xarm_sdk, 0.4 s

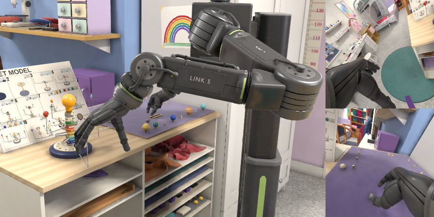R 325 -367 54, 37 24 -90, 56 -83 0, 16, tips 12 19 104, 12 60 105, 5 36 62, -8 34 55, -18 34 49. L 286 471 217, 0 0 -100, -99 -17 0, 81, tips 13 10 103, 18 -89 104, 3 -90 105, -11 -90 102, -24 -88 86. Base. Camera 57 1223 525, 13 -95 -27, -99 -14 2
right.set_servo_cartesian([324.7, -367.4, 53.7, 179.8, -26.2, 33.8])
right.set_gripper_position(169)
right.move_thumb(12.4, 19.4, 103.9)
right.move_index(12.5, 59.9, 105.1)
right.move_middle(5.4, 36.1, 61.9)
right.move_ring(-8.3, 34.2, 55.3)
right.move_little(-18.3, 33.6, 49.3)
left.set_servo_cartesian([285.9, 470.5, 216.8, -179.8, 0.1, -80.1])
left.set_gripper_position(850)
left.move_thumb(12.7, 10.3, 103.3)
left.move_index(17.7, -89.1, 104.2)
left.move_middle(3.3, -89.6, 105.2)
left.move_ring(-10.5, -90.1, 102.1)
left.move_little(-23.7, -87.9, 85.7)
base.move(0.0, 0.0, 0.0)

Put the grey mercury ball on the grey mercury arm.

right.set_servo_cartesian([325.5, -365.3, 52.7, 179.8, -26.2, 33.8])
right.set_gripper_position(170)
right.move_thumb(12.3, 19.4, 103.9)
right.move_index(12.3, 59.7, 104.9)
right.move_middle(5.4, 36.2, 61.3)
right.move_ring(-8.3, 34.3, 54.8)
right.move_little(-17.9, 33.9, 49.1)
left.set_servo_cartesian([285.9, 470.6, 216.8, -179.8, 0.1, -80.1])
